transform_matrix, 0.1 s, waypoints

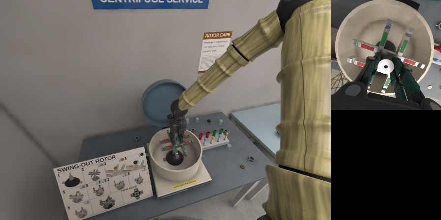R 602 -238 237, 0 1 -100, 3 -100 -1, 35. Base. Camera 133 -26 854, 75 -23 -62, -29 -96 0
matrix: 0.999 0.032 0.003 0.602 0.032 -0.999 0.007 -0.238 0.003 -0.007 -1.000 0.237; gripper: 0.035
base: 0.000 0.000 0.000

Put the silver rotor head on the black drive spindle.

matrix: 0.999 0.033 0.004 0.602 0.033 -0.999 0.010 -0.238 0.004 -0.010 -1.000 0.239; gripper: 0.024
base: 0.000 0.000 0.001
